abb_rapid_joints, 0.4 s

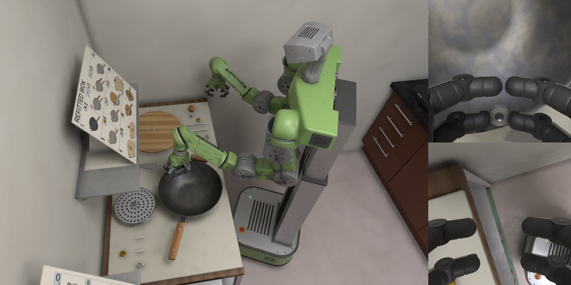R joints 14 -19 84 54 52 -151 -147, 477 -344 122, 4 -19 -98, -98 -19 0, 36, tips 18 -26 131, 18 26 130, -18 26 131, -18 -26 130. L joints 2 -21 86 56 53 -150 -78, 499 248 126, 11 14 -98, 67 72 18, 2, tips 18 12 128, 18 -6 127, -18 -15 130, -18 16 131. Torso joints 680. Base. Camera 133 952 1327, 16 -61 -78, -96 -29 2
T_ROB_R: MoveAbsJ [14.3,-18.6,84.4,53.5,51.8,-151.3,-147.4], vmax, fine, tool0;
T_ROB_R: g_MoveTo 36.3;
T_ROB_R: Set_thumb [18.3,-26.3,130.9];
T_ROB_R: Set_index [18.4,26.0,130.3];
T_ROB_R: Set_middle [-18.4,26.5,131.1];
T_ROB_R: Set_ring [-18.4,-26.2,130.4];
T_ROB_L: MoveAbsJ [2.4,-20.7,85.7,55.5,53.4,-149.9,-77.6], vmax, fine, tool0;
T_ROB_L: g_MoveTo 1.7;
T_ROB_L: Set_thumb [18.3,11.7,128.0];
T_ROB_L: Set_index [18.4,-6.0,126.9];
T_ROB_L: Set_middle [-18.4,-15.2,130.5];
T_ROB_L: Set_ring [-18.4,15.5,130.7];
Set_torso [679.9];
Set_base [0.0,0.0,0.0];

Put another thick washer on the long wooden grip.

T_ROB_R: MoveAbsJ [14.3,-18.5,84.4,53.6,51.7,-151.3,-147.4], vmax, fine, tool0;
T_ROB_R: g_MoveTo 36.5;
T_ROB_R: Set_thumb [18.3,-26.2,130.9];
T_ROB_R: Set_index [18.4,25.5,130.0];
T_ROB_R: Set_middle [-18.4,26.2,131.0];
T_ROB_R: Set_ring [-18.4,-26.0,130.0];
T_ROB_L: MoveAbsJ [17.3,-20.5,84.3,57.3,52.2,-150.0,-85.1], vmax, fine, tool0;
T_ROB_L: g_MoveTo 2.2;
T_ROB_L: Set_thumb [18.3,12.2,127.9];
T_ROB_L: Set_index [18.4,-6.6,126.8];
T_ROB_L: Set_middle [-18.4,-6.5,126.2];
T_ROB_L: Set_ring [-18.4,7.1,126.4];
